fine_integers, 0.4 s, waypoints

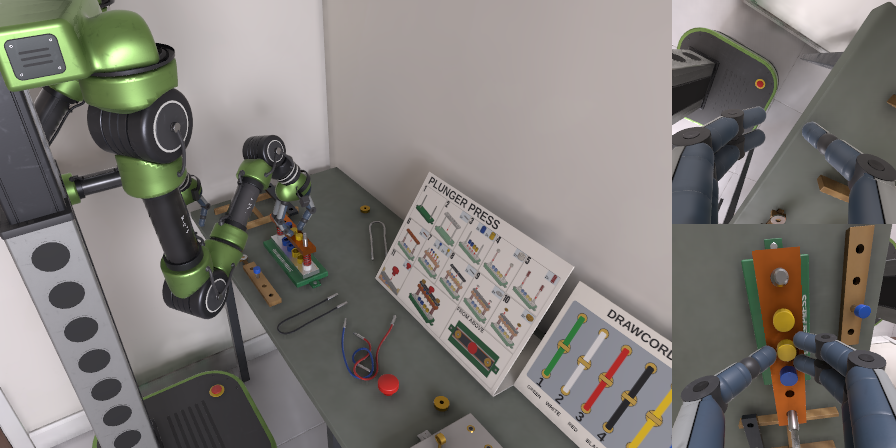R 407 -26 896, -7 -1 -100, -100 0 7, 15, tips 0 -16 144, 12 17 146, -12 16 146. L 218 249 810, 0 0 -100, 91 41 0, 33, tips 0 26 146, 12 -25 146, -12 -25 146. Base. Camera -43 -1072 1679, 39 72 -57, 87 -50 -4
40699,-2584,89622,21879,-21819,-642,1493,0,-1571,14383,1151,1695,14608,-1152,1570,14568,21770,24875,80996,-17119,-26325,-28,3315,0,2570,14560,1152,-2459,14619,-1151,-2451,14622,0,0,0

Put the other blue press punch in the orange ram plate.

40733,-2552,89557,21874,-21815,-646,2944,0,-2379,14556,1151,2329,14630,-1151,2304,14593,21782,24880,80996,-17121,-26329,-25,3286,0,2565,14564,1151,-2467,14613,-1151,-2459,14617,15,-2,0
